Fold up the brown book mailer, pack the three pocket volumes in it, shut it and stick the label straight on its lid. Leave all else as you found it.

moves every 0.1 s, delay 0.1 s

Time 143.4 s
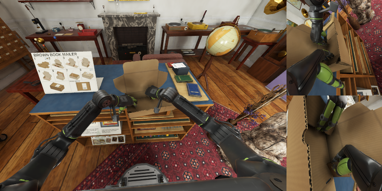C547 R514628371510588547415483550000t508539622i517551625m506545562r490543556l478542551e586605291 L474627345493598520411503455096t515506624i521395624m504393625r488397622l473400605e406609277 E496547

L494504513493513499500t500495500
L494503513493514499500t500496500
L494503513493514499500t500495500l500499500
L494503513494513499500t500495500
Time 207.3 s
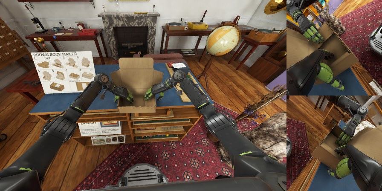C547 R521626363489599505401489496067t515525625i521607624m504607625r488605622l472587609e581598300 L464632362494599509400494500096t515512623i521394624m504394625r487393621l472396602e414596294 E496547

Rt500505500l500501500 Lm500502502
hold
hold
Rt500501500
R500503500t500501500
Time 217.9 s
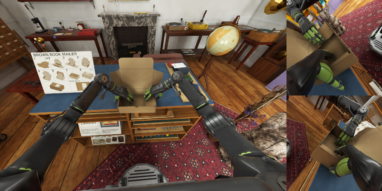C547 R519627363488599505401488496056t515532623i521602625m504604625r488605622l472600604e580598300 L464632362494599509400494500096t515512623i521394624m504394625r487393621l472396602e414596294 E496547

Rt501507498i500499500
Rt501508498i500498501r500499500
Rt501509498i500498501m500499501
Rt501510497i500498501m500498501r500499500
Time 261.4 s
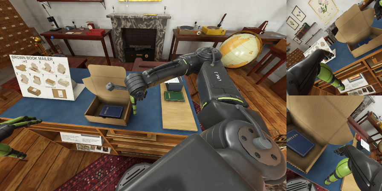C546 R496605336498599483506517598096t515490624i521602625m504605626r487605622l472603603e568547342 L395589286499594534501534406096t515512623i521394624m504394626r487393621l472396602e388597187 E469547

R552504520
R551504523501501499500
R550505524502501500500
R549506525502501500500
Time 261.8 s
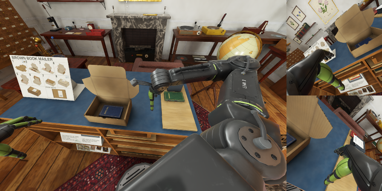C546 R518606344498599484507516598096t515490624i521602625m504605626r487605622l472603603e594550328 L394589286499594534501534406096t515512623i521394624m504394626r487393621l472396602e388597187 E469547

R549508526503501500500
R548510527504501499500
R548512527504501499500
R547513527504501500500
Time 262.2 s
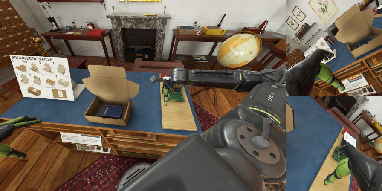C546 R538609355499599489508511599096t515490624i521602625m504605626r487605622l472603603e609553311 L394589286499594534501534406096t515512623i521394624m504394626r487393621l472396602e388597187 E469547

R547513527505501500500
R544512526505501500500e515504468
R528509517503501500500
hold
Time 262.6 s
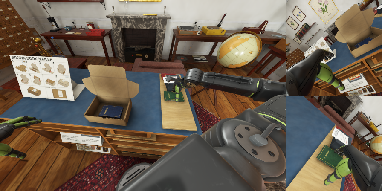C546 R555613364499600494509506599096t515490624i521602625m504605626r487605622l472603603e615554299 L394589286499594534501534406096t515512623i521394624m504394626r487393621l472396602e388597187 E469547

R500502502
hold
hold
hold
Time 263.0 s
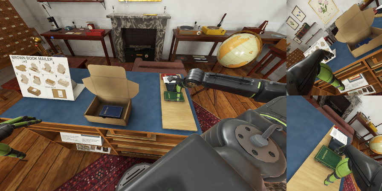C546 R556613364499600495509505599096t515490624i521602625m504605626r487605622l472603603e616554299 L394589286499594534501534406096t515512623i521394624m504394626r487393621l472396602e388597187 E469547

R500514501t500498500i500504499m500502500r500502500l500501499
R499525501
R499528501
R500524501
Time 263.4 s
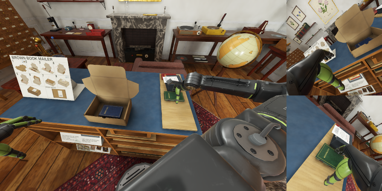C546 R555620364499600495509506599096t515488623i521605624m504606626r487607622l473601604e615554301 L394589286499594534501534406096t515512623i521394624m504394626r487393621l472396602e388597187 E469547

R500517501501501500500
R500512501
R500509501500500500500
R501509500
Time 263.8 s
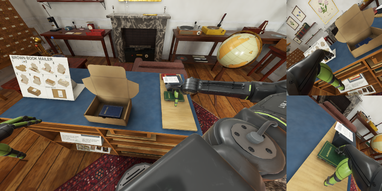C546 R555625364499600496510504599096t515488623i521606624m503606625r487607622l473601604e614554302 L394589286499594534501534406096t515512623i521394624m504394626r487393621l472396602e388597187 E469547

R500509495
R500509490
R500508487
R500507485m501493502
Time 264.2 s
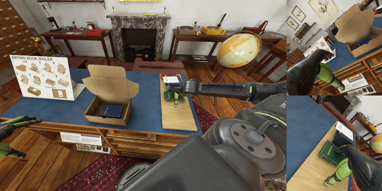C546 R555625361500600498510502600096t515488623i521606624m504615623r487607622l473601604e615554301 L394589286499594534501534406096t515512623i521394624m504394626r487393621l472396602e388597187 E469547

R499506485m501489503
R500505486m501487503
R500500491m501486503
R501495498m500486502
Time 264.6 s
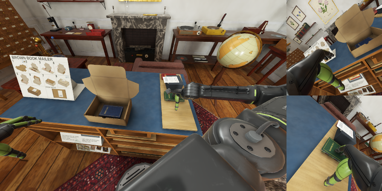C546 R555625356500600497510503600096t515488623i521606624m505608625r487607622l473601604e616553298 L394589286499594534501534406096t515512623i521394624m504394626r487393621l472396602e388597187 E469547

R501495511499500500500m500490501
R502497523502500500500m499501500
R501499529504500500500m499506499
R501500528505500500500m500507499
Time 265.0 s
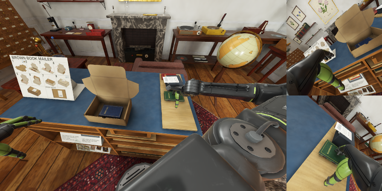C546 R555623363500600499510501600096t515488623i521606624m504602626r487607622l473601604e615553301 L394589286499594534501534406096t515512623i521394624m504394626r487393621l472396602e388597187 E469547

R502501518
Rm500502500
hold
R500502501
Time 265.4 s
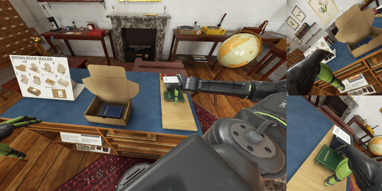C546 R556622368500600502509498600096t515488623i521606624m504607625r487607622l473601604e614554302 L394589286499594534501534406096t515512623i521394624m504394626r487393621l472396602e388597187 E469547

hold
hold
hold
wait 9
R507504507
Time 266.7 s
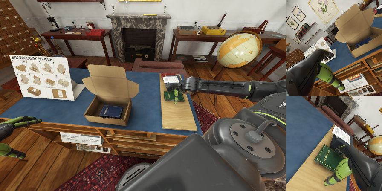C546 R555622368500600502510498600096t515488623i521606624m504607625r487607622l473602604e614554302 L394589286499594534501534406096t515512623i521394624m504394626r487393621l472396602e388597187 E469547

R514506513
R517507515
R516507514500499500500e502502494
R510505509e501502495
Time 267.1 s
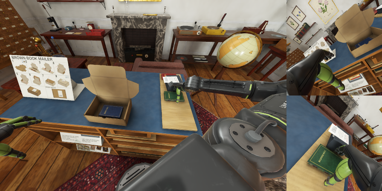C546 R561624373500600502509498600096t515488623i521606624m505603626r487607622l473602603e615553301 L394589286499594534501534406096t515512623i521394624m504394626r487393621l472396602e388597187 E469547

Re501501497
R502503505m498505499
Rm498506499
Rm498508498
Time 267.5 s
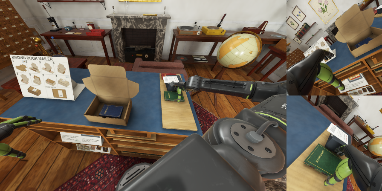C546 R562624373500600503508497600096t515488623i521606624m505602626r487607622l473602603e615554301 L394589286499594534501534406096t515512623i521394624m504394626r487393621l472396602e388597188 E469547

Rm497508498
R502503504m497509497
R502503504499501500500m497510497
Rm497511497l499502499
Rm496511497
Rm496512497
Rm496512497
Rm496513497
hold
Rm496513496
Rm496513496
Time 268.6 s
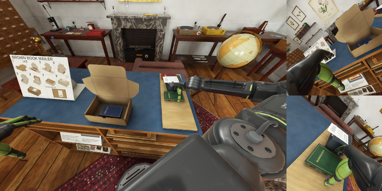C546 R562624373500600503508497600096t515488623i521606624m504604626r487607622l472604602e615554301 L394589286499594534501534406096t515512623i521394624m504394626r487393621l472396602e388597188 E469547

R503505504501501500500m496514496
R502507504502501500500
R502508503502501500500m496514495
R503509503502501500500m496514495
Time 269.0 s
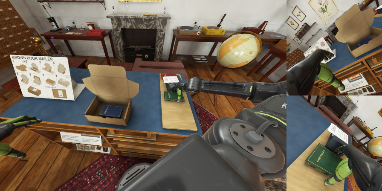C546 R562625373500600506508494600096t515488623i521606624m503606625r487607622l472604602e615554301 L394589286499594534501534406096t515512623i521394624m504394626r487393621l472396602e388597188 E469547

R503510504
R503511505
R504512505m497511497
R504512505m498510497
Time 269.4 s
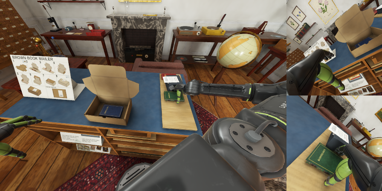C546 R562627373500600509508491599096t515488623i521606624m503608624r487607622l472604602e615554302 L394589286499594534501534406096t515512623i521394624m504394626r487393621l472396602e388597188 E469547

R502510503497501500500
R502508500496501500500m499509498
R501508499495501500500m499508498
R501507497m500505499
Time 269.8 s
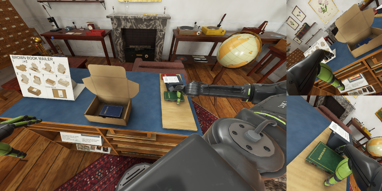C546 R562629372501600508509492599096t515488623i521607624m502612624r487607622l472604602e615554301 L394589286499594534501534406096t515512623i521394624m504394626r487393621l472396602e388597188 E469547

R500506496495500501500m500503499
R500505495495500501500i500498501m501500500
Ri500497501m501496501
R499504498498500500500t501499500m501493502
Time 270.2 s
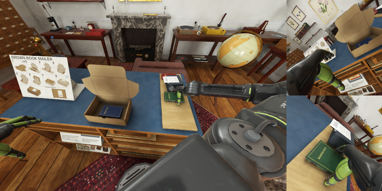C546 R562629370500600503509497600096t515488623i521607624m503613624r487607622l472604602e615553300 L394589286499594534501534406096t515512623i521394624m504394626r487393621l472396602e388597187 E469547

Ri500497501m501493502
R500503500
hold
Ri500502499m500497500
Rm500497500
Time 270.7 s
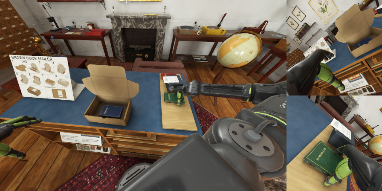C546 R562629369500600503509497600096t515488623i521603625m504607625r487607622l472604602e615553301 L394589286499594534501534406096t515512623i521394624m504394626r487393621l472396602e388597187 E469547

Rt500501500i500503499m500497501
Ri500504499
Rt500501500i500504499m500497501
Rt500501500
Rt500502500
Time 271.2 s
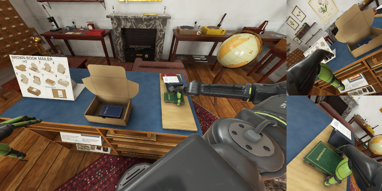C546 R562629369500600503509497600096t515490623i521605624m504607625r487607622l472604602e615553301 L394589286499594534501534406096t515512623i521394624m504394626r487393621l472396602e388597187 E469547

hold
Ri500501500m501497500
Rt500502500
hold
Rt500505502i500496501m500495500r500498500l500498501
R500503501499501500500t500512502i500491501m500493500r500495500l500497502
R500503501499502500500t500511502
R500503502500503500500t500507500m500494500r500496500
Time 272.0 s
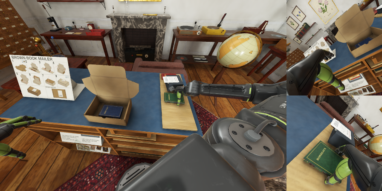C546 R562629369501600502510498600090t515495624i521599625m504601625r487603622l472602604e615553301 L394589286499594534501534406096t515512623i521394624m504394626r487393621l472396602e388597187 E469547

R500503502500504500500t500501500i500501500m499494500r500496500l500497502
R500503502500503500500m499494501r500496500
Rt501505501i500498501m500498501r500495500l500496502
Rt501524501i500487502m500494501r500493500l500494503
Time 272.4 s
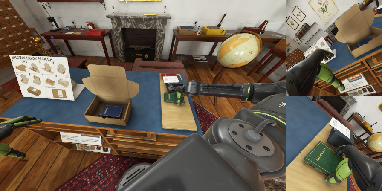C546 R562629369501600502514498599089t515495624i521600625m504598625r487598622l472599605e614554302 L394589286499594534501534406096t515512623i521394624m504394626r487393621l472396602e388597187 E469547

Rt502542498i500478502m500490501
Rt503551494i499473501m500486500r500494500
R500496500t502550493
R500486499m500486499r500493501
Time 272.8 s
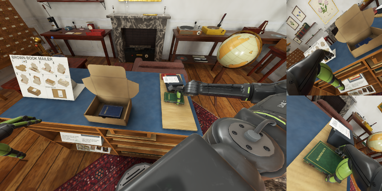C546 R562629369501600502514498599084t515499624i521598625m504597625r487597621l472593608e615553301 L394589286499594534501534406096t515512623i521394624m504394626r487393621l472396602e388597187 E469547

R497473497r501492501e506502484
R494464494
R488463490499500501500
R481467486496500501500
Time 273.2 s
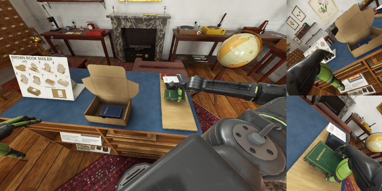C546 R560616366500600502514498599083t515499624i520598625m504597625r487597622l472593608e617554297 L394589286499594534501534406096t515512623i521394624m504394626r487393621l472396602e388597187 E469547

R472476481493500500500
R463486476491500501500t500548493r500493501
R459493474490500501500
R458496473489500501500
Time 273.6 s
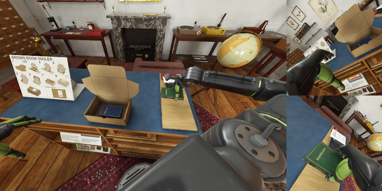C546 R547607357499600492514508599083t515499624i520598625m504597625r487597622l472593608e612553306 L394589286499594534501534406096t515512623i521394624m504394626r487393621l472396602e388597187 E469547

R457497473489500501500
R456498474490500501500e470493538
R455498476493500501500e464490539
R454499478495500501500e459490540
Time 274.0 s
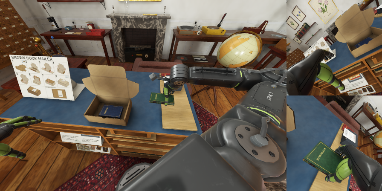C546 R528605344497598478514522596083t514499624i520598625m504597625r487597622l472593608e600551322 L394589286499594534501534406096t515512623i521394624m504394626r487393621l472396602e388597187 E469547

R453500480e454490539
R452500481e447491537
R451501484
R450501487500500500500
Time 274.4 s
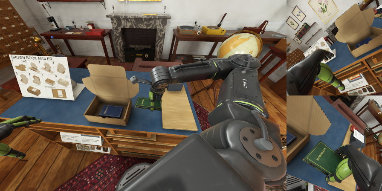C546 R508603335497597476514525596083t514499624i520598625m504597625r487597622l472593608e578547338 L394588286499594534501534406096t515512623i521394624m504394626r487393621l472396602e388597187 E469547

R450502493502500500500
R449503499505500500500
R449503506507500500500
R450504511508499500500t500548493m501485500
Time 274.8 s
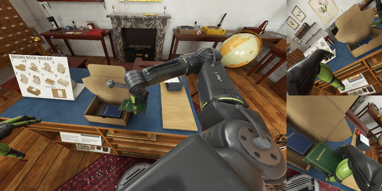C546 R486604333498598480515520597083t514499624i520598625m504597625r487597622l472593608e552547346 L395588286499594534501534406096t515512623i521394624m504394626r487393621l472396602e388597187 E469547

R451504514509500499500e442495500
R450504515510500499500e445494497
R450504516510500500500e445496492
R451505515510500500500e449497489
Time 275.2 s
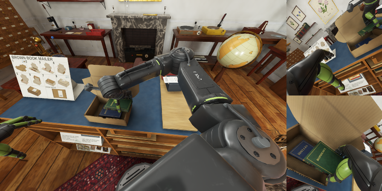C546 R464606339500600494515506599083t513499624i521598625m504598625r487597622l472593608e529547345 L395589286499594534501534406096t515512623i521394624m504394626r487393621l472396602e389597187 E469547

R466503511507500500500e463497490
R486501506e484497495
R499501504501499501500e497498499
hold
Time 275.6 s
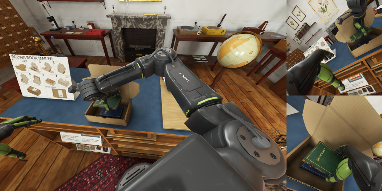C546 R453606343501600501515498599083t513499624i521598625m504598625r487597622l472593608e521547342 L395589286499594534501534406096t515512623i521394624m504394626r487393621l472396602e389597187 E469547

hold
R500517500
R499534499
R500540500
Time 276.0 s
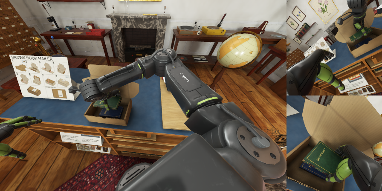C546 R453611343500600502514498599083t513499624i521598625m504598625r487597622l472593608e519551342 L395589286499594534501534406096t515512623i521394624m504394626r487393621l472396602e388597187 E469547

R501537501
R501530501e493513497
R500522501e493508497
R500514502e495504498
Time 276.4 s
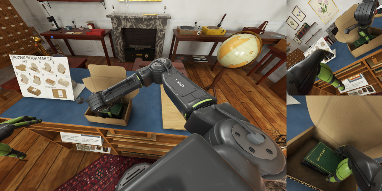C546 R453625342500600502514498599083t513499624i521598625m504598625r487597622l472593608e518558342 L395589286499594534501534406096t515512623i521394624m504394626r487393621l472396602e389597186 E469547

R501511501e495504498
R501506501e497500499
hold
Rt503547493m501485499
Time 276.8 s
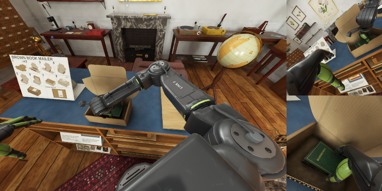C546 R453628342500600502514498599083t513499624i521598625m504598625r487597622l472593608e518559342 L395589286499594534501534406096t515512623i521394624m504394626r487393621l472396602e389597187 E469547

hold
Rt501536498i500480502m501489500r500494501
Rt500513501i500493501m500496500r500498500
Rt500499500i500501500m500501500r500501500l500501500
Rt500497500i500503500m500503500r500503500l500503499
Rt500496500i500504500m500505500r500505500l500505498
Rt501494500i500505499m500506500r500506500l500508496
